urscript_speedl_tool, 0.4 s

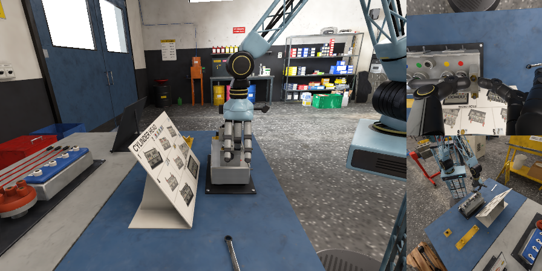R 113 290 695, 0 100 0, -15 0 -99, 13, tips 0 -20 158, 30 125 157, 0 17 161, -30 123 159. Base. Camera 465, -1 33 94, 100 3 0

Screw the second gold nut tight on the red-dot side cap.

speedl(in_tool([0.001, 0.000, 0.009, 0.00, 0.00, -0.75]), a=5)
rq_move(232)
set_thumb([0.000, 0.000, 0.000])
set_index([0.000, 0.000, 0.000])
set_middle([0.000, 0.000, 0.000])
set_ring([0.000, 0.000, 0.000])
set_base([0.000, 0.000, 0.000])
